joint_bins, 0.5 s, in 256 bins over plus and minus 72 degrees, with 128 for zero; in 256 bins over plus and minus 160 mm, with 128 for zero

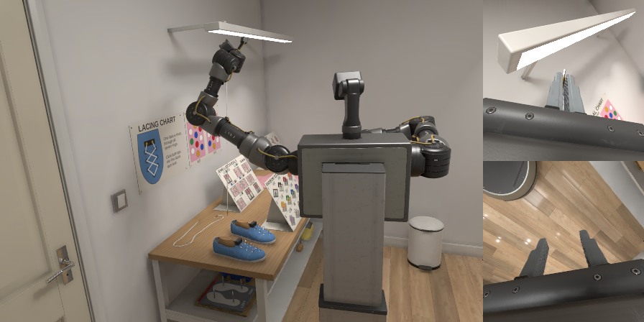R joints 97 11 -102 102 -71 1 46, 494 -37 220, 5 13 -99, 70 71 13, 50. L joints 156 65 -81 100 -72 -43 -118, 446 545 962, 85 39 36, 51 -43 -75, 5. Torso joints 846. Base. Camera -1190 28 852, 93 28 -25, 27 -96 -7

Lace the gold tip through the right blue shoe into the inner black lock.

128 128 128 128 128 128 128 116 128 128 128 128 128 128 128 0 128 128 128 151
